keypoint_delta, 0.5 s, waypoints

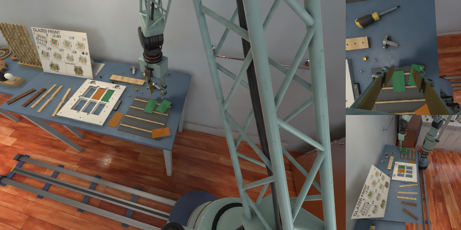R -97 635 603, -2 100 2, 88 2 -47, 69. Base. Camera 1581, 0 82 57, 100 0 0

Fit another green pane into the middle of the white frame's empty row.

R547512466506503499502499492 B500500500
